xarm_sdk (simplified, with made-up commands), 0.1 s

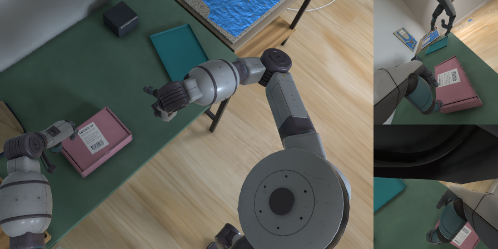R 662 -189 219, 81 -11 -58, -57 7 -82, 49, tips 21 11 153, 21 105 155, 9 55 93. L 800 133 165, 9 -3 -100, -10 99 -4, 40, tips 21 -27 153, 30 -88 155, 6 -87 155. Base. Camera 266 327 1509, 17 -37 -91, -77 -63 11
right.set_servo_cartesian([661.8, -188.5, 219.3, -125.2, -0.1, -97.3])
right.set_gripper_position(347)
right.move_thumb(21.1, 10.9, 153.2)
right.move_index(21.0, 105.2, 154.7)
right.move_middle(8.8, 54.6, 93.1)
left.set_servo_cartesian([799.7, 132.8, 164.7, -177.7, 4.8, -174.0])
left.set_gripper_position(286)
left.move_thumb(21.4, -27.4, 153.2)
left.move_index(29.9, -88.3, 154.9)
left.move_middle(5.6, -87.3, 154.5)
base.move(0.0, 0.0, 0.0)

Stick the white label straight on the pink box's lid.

right.set_servo_cartesian([661.9, -188.8, 218.2, -125.3, -0.1, -97.3])
right.set_gripper_position(348)
right.move_thumb(21.0, 11.1, 153.2)
right.move_index(20.7, 105.3, 154.7)
right.move_middle(8.8, 54.5, 92.3)
left.set_servo_cartesian([809.7, 92.7, 148.5, -177.0, 6.4, -176.2])
left.set_gripper_position(240)
left.move_thumb(21.4, -31.0, 153.2)
left.move_index(29.9, -83.2, 154.9)
left.move_middle(5.6, -83.3, 154.5)
base.move(0.2, 0.0, 0.0)
